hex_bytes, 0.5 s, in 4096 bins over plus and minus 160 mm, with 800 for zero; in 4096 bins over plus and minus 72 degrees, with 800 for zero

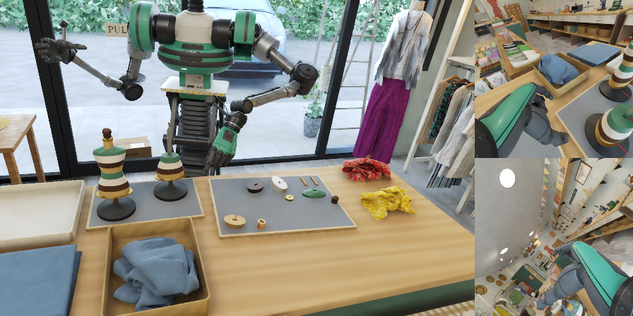R -529 221 1078, 79 -17 -59, -61 -22 -76, 96, tips 15 -12 123, 21 106 124, 4 106 125, -13 107 122, -28 104 102. L -60 533 920, -44 90 0, 1 0 100, 53, tips 15 0 124, 15 -93 125, 6 -43 73, -10 -41 64, -21 -39 57. Base. Camera 697, 3 48 88, 100 -7 0

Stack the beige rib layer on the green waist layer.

8008008008008008000008008008008008008008008008008008008008008008003243FA9347A18138BE7028008008008008008008008008008027FF80E7FB7FF80F800800800
